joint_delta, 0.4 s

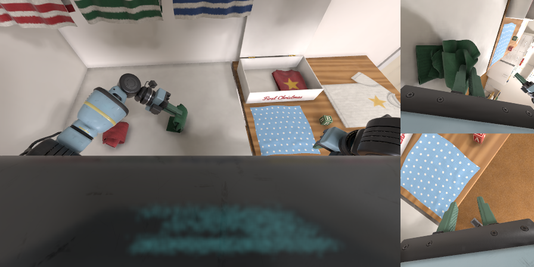R joints 70 88 -75 144 48 -80 100, 318 -392 277, 29 -22 -93, -61 -79 0, 40. L joints 59 26 -45 73 92 -74 14, 517 93 195, -9 -76 -64, -8 -64 77, 8. Torso joints 469. Base. Head 0 62. Camera 136 0 728, 47 0 -88, 0 -100 0

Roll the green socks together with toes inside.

L494497512486520497479498 B500500500
